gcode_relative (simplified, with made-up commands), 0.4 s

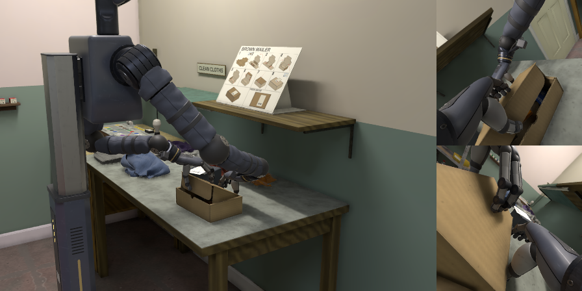R 485 -47 45, -4 34 -94, -11 94 34, 88, tips 15 -5 124, 21 98 125, 4 98 125, -12 98 121, -27 96 106. L 366 -40 108, 27 -12 -95, -86 41 -30, 71, tips 16 -3 124, 21 -90 125, 4 -88 125, -13 -89 121, -28 -90 109. Base. Camera -382 -1458 651, 49 84 -24, 86 -50 0

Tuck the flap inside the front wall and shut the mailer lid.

T1 G91 G1 X0.0 Y0.0 Z0.0 A0.0 B0.0 C0.0 S87.3
T2 G91 G1 X-5.1 Y-2.8 Z-11.9 A3.1 B6.8 C-0.1 S72.2
T2 M100 (thumb) -0.1 1.1 -0.1
T2 M100 (index) -0.3 -2.2 -0.1
T2 M100 (middle) 0.0 -2.7 0.0
T2 M100 (ring) 0.0 -1.7 0.0
T2 M100 (little) -0.2 -2.3 -1.3
